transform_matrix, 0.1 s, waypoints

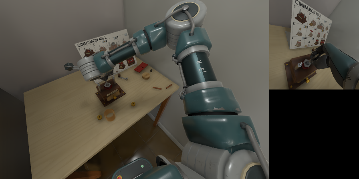R 575 -38 153, 18 1 -98, 85 -50 15, 0, tips 15 42 123, 25 56 126, 5 49 123, -10 43 56, -22 42 51. Base. Camera 124 -33 553, 59 -25 -77, -40 -92 0
matrix: 0.488 0.854 0.179 0.575 0.868 -0.497 0.007 -0.038 0.095 0.152 -0.984 0.153; gripper: 0.000; thumb: 0.015 0.042 0.123; index: 0.025 0.056 0.126; middle: 0.005 0.049 0.123; ring: -0.010 0.043 0.056; little: -0.022 0.042 0.051
base: 0.000 0.000 0.000

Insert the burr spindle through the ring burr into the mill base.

matrix: 0.488 0.854 0.181 0.574 0.868 -0.496 0.001 -0.038 0.090 0.156 -0.984 0.146; thumb: 0.016 0.052 0.119; index: 0.022 0.047 0.122; middle: 0.006 0.047 0.122; ring: -0.010 0.044 0.055; little: -0.021 0.041 0.052
base: 0.000 -0.001 0.000
